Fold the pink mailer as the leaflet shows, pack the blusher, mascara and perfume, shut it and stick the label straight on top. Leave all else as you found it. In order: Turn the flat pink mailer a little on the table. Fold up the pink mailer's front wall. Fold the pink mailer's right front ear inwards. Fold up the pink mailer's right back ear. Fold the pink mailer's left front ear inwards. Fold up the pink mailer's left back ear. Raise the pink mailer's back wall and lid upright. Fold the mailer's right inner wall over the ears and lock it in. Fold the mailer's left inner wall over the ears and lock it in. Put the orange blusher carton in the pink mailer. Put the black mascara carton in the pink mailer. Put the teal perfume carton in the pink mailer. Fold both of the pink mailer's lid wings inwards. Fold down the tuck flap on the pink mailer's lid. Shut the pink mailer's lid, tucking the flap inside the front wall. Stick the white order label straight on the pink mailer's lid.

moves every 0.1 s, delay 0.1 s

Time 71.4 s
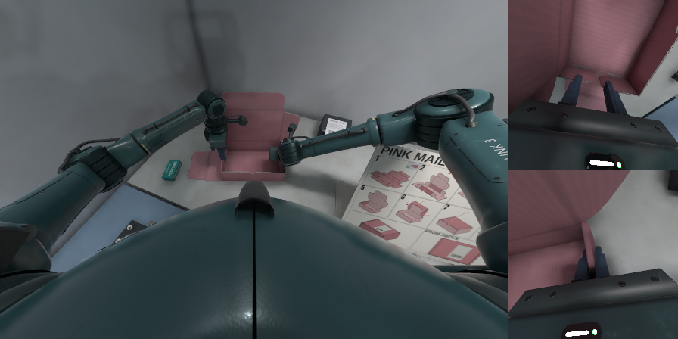C555 R527638361502579561600499498009e585550310 L473627356501600504500504400041e417575302 E500556

R502506501503504493508
R502509501503504494508
R503513501502504495508
R503516500501503496508e488509502
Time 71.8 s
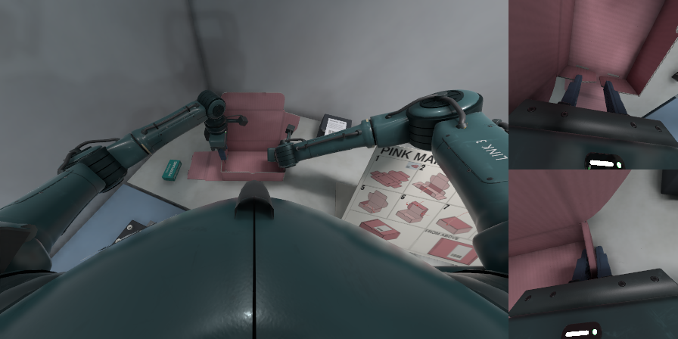C555 R528638361508577564600494495013e583551311 L473628356501600504500504400041e418575303 E500556

R503520500500503497508
R504523500
R504525501501503497508
R504524501
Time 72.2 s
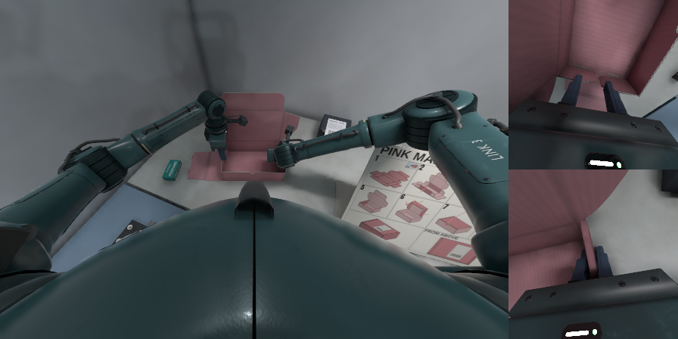C555 R528639361509578562600493494015e581552311 L473628357501600505500505400041e418575303 E500556

R504524501
R504523502
hold
hold
R504518502504502496505
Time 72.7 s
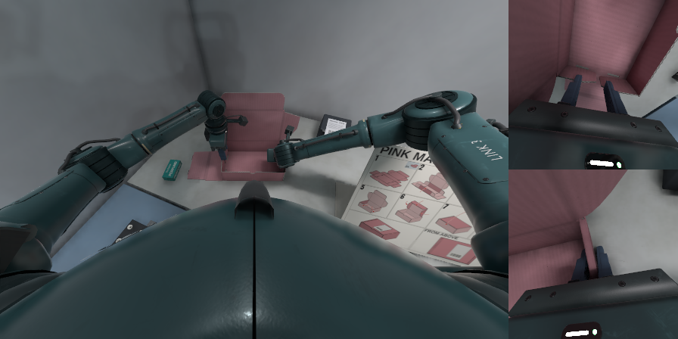C555 R528640361509578561600493494015e581552312 L473628357501600504500504400042e418575303 E500556

R503514502
R502509502504503496500
R501505502
R502508502
